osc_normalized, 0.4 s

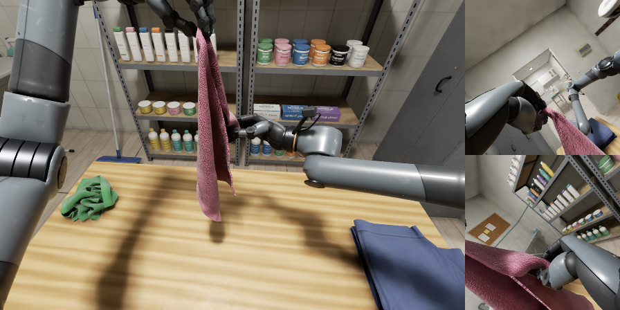R 581 8 1181, -22 97 -7, 97 21 -10, 0, tips 18 43 121, 25 61 125, 6 59 125, -13 54 121. L 565 58 1407, -18 -62 -76, 18 74 -65, 0, tips 16 -45 121, 25 -59 125, 6 -56 124, -13 -51 121. Base. Head 0 42. Camera 134 0 1506, 74 0 -67, 0 -100 0

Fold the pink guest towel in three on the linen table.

[0.011, -0.105, 0.044, -0.032, 0.023, -0.339, 1.00, 0.000, 0.000, 0.000, 0.000, 0.000, 0.000, 0.000, 0.000, 0.000, 0.000, 0.000, 0.000, 0.035, 0.033, -0.007, 0.018, -0.001, 0.223, 1.00, 0.000, 0.000, 0.000, 0.000, 0.000, 0.000, 0.000, 0.000, 0.000, 0.000, 0.000, 0.000, 0.000, 0.000, 0.000, 0.000, 0.000]
